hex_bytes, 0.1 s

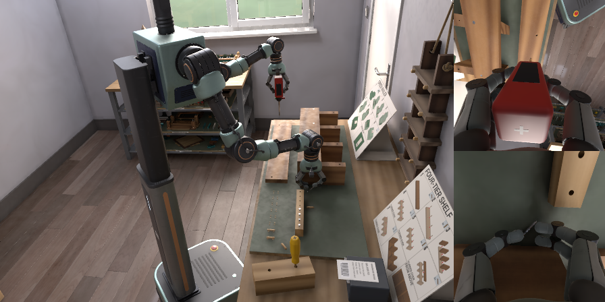R 269 951 1245, 0 100 0, -99 0 11, 16, tips 0 -17 130, 12 16 131, -12 16 131. L 202 694 1758, 5 100 -2, -99 5 10, 35, tips 0 25 144, 12 -28 146, -12 -28 147. Base. Camera 1784, -5 51 86, 100 10 0

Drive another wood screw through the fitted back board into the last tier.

8098058387F9805818DF0800800800800800800800800800800800800800800800D73800800800800800800800800800800800800
